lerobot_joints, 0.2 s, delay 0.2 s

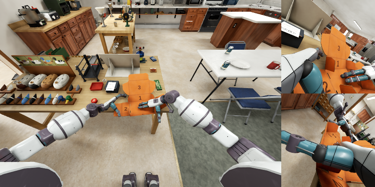R joints 31 39 -43 104 64 -58 -54, 564 -103 798, 23 1 -97, 7 100 2, 119, tips 154 11 55, 33 175 123, 6 172 141. L joints 26 52 -48 94 135 -23 -20, 567 142 836, -12 -90 -41, -99 14 -1, 119, tips 21 45 130, 30 -160 131, 6 -160 131. Torso joints 558. Base. Head 0 50. Camera 116 1 1535, 64 0 -76, 0 -100 0
{"right_j1.pos": 30.8, "right_j2.pos": 39.3, "right_j3.pos": -42.8, "right_j4.pos": 103.7, "right_j5.pos": 64.3, "right_j6.pos": -57.6, "right_j7.pos": -54.4, "right_grip.pos": 100, "right_thumb_x.pos": 153.9, "right_thumb_y.pos": 10.7, "right_thumb_z.pos": 55.2, "right_index_x.pos": 33.2, "right_index_y.pos": 174.6, "right_index_z.pos": 123.2, "right_middle_x.pos": 5.7, "right_middle_y.pos": 172.2, "right_middle_z.pos": 140.6, "left_j1.pos": 25.6, "left_j2.pos": 51.5, "left_j3.pos": -48.1, "left_j4.pos": 94.2, "left_j5.pos": 135.2, "left_j6.pos": -23.5, "left_j7.pos": -20.2, "left_grip.pos": 100, "left_thumb_x.pos": 21.4, "left_thumb_y.pos": 44.6, "left_thumb_z.pos": 130.0, "left_index_x.pos": 29.9, "left_index_y.pos": -159.6, "left_index_z.pos": 130.8, "left_middle_x.pos": 5.8, "left_middle_y.pos": -160.4, "left_middle_z.pos": 131.4, "t1.pos": 558.5, "forward.pos": 0.0, "left.pos": 0.0, "turn_left.pos": 0.0, "pan.pos": -0.1, "tilt.pos": 50.0}

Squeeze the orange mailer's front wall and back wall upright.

{"right_j1.pos": 32.4, "right_j2.pos": 38.6, "right_j3.pos": -44.6, "right_j4.pos": 103.3, "right_j5.pos": 60.4, "right_j6.pos": -60.9, "right_j7.pos": -51.6, "right_grip.pos": 100, "right_thumb_x.pos": 154.2, "right_thumb_y.pos": 10.3, "right_thumb_z.pos": 55.3, "right_index_x.pos": 33.2, "right_index_y.pos": 175.5, "right_index_z.pos": 122.6, "right_middle_x.pos": 10.2, "right_middle_y.pos": 154.5, "right_middle_z.pos": 151.4, "left_j1.pos": 30.2, "left_j2.pos": 49.4, "left_j3.pos": -53.7, "left_j4.pos": 94.1, "left_j5.pos": 133.6, "left_j6.pos": -18.7, "left_j7.pos": -17.5, "left_grip.pos": 100, "left_thumb_x.pos": 21.7, "left_thumb_y.pos": 44.6, "left_thumb_z.pos": 129.9, "left_index_x.pos": 30.0, "left_index_y.pos": -159.6, "left_index_z.pos": 130.9, "left_middle_x.pos": 5.8, "left_middle_y.pos": -160.7, "left_middle_z.pos": 131.3, "t1.pos": 557.2, "forward.pos": -0.1, "left.pos": 0.0, "turn_left.pos": 0.0, "pan.pos": -0.1, "tilt.pos": 49.9}
